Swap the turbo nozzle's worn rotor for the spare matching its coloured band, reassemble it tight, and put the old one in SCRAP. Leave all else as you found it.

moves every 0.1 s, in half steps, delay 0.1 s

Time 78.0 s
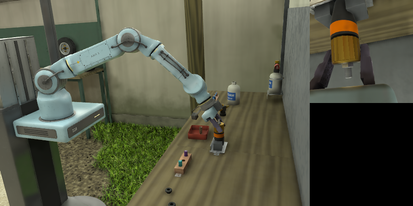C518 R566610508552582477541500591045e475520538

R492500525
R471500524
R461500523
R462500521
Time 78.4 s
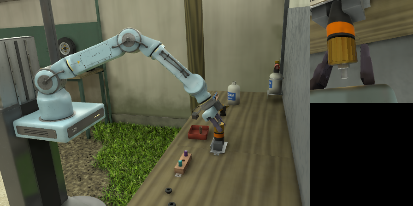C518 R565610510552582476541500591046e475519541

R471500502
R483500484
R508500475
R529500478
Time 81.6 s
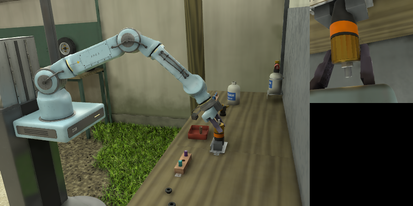C518 R566610508552582477541500591045e476521538

R492500525
R471498522
R461498523
R460498521
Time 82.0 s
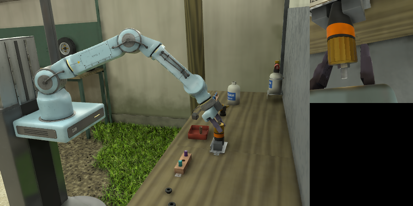C518 R564610511552582476541500591046e475518542

R470500504
R484500486
R509500479
R527500484
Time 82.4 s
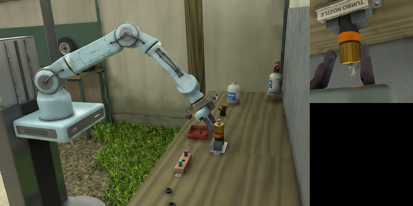C518 R559610511552582477541500591045e474515541

R525502487
hold
R503502495
hold
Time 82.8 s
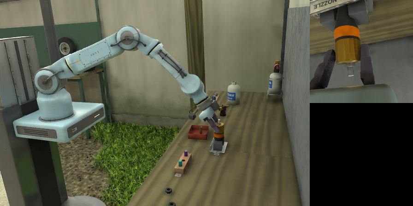C518 R563610510552582477541500591045e475518540

R499502496500500500486
hold
hold
hold
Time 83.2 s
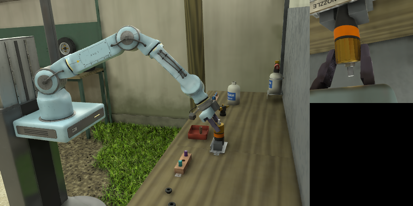C518 R563610510553582477540500591041e475518540

hold
hold
R499502496500504500500
R501502496500516500500
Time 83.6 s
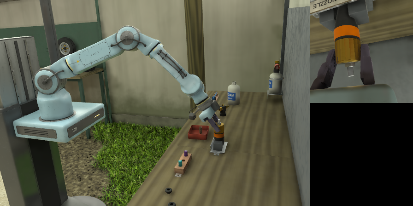C518 R563610510553582477541500591040e475518540

R502502493500530500500
R504502493500540500500
R506502492500542500500
R506502492500540500500
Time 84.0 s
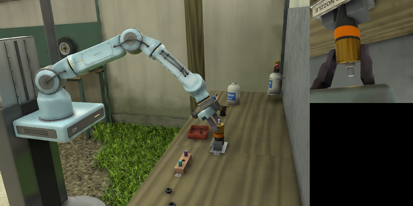C518 R564610509546582466559500581040e476521548

R504502493500536500500
R502502493500532500500
R503500495500526500500
R501500496500516500500
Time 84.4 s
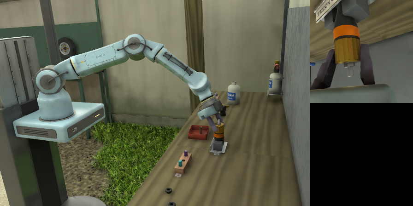C518 R565610508538582457575500566040e478528556

hold
hold
R500500500500504500512
hold
hold
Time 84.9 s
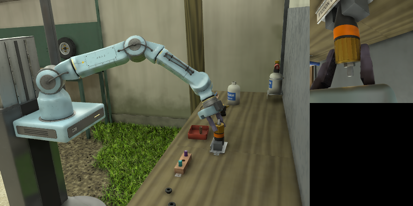C518 R565610507536582456578500563043e479531557

hold
R501498502
R504494505
R506484507
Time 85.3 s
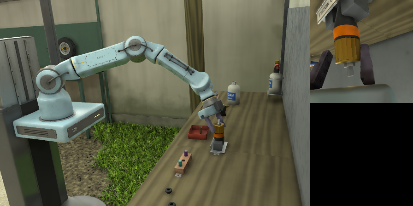C518 R565610508536582455578500562052e479531557

R503474503
R500466500
R500458500
R500458500
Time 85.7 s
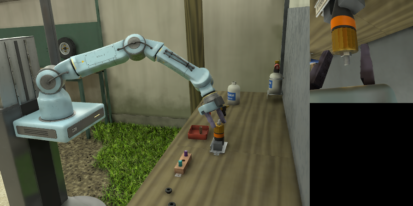C518 R565604508536582455578500562052e478527558

R500460500
R492464502
R479464506
R467466509
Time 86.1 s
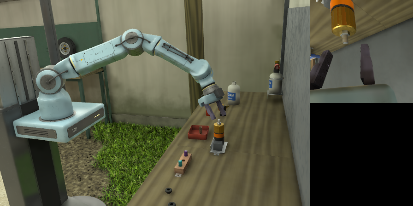C518 R565596508536582455578500562052e476522558

R459474509
R459484509
R467490509
R481496505
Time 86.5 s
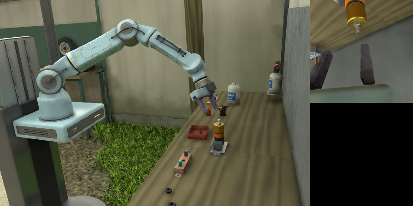C518 R557591510536582455578500562052e471512562

hold
hold
hold
hold
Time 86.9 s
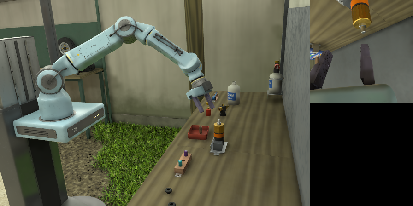C518 R554590511536582455578500562052e470510563

hold
hold
hold
hold
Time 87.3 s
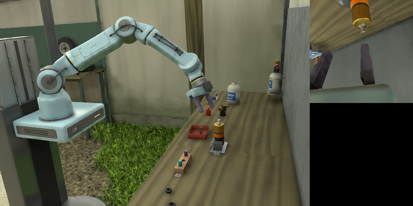C518 R554590511536582455578500562052e470510563

hold
hold
hold
hold
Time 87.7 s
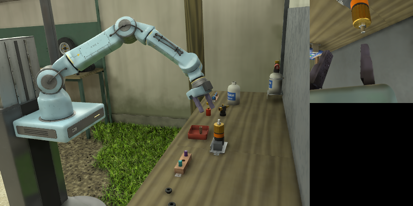C518 R554590511536582455578500562052e470510563

done
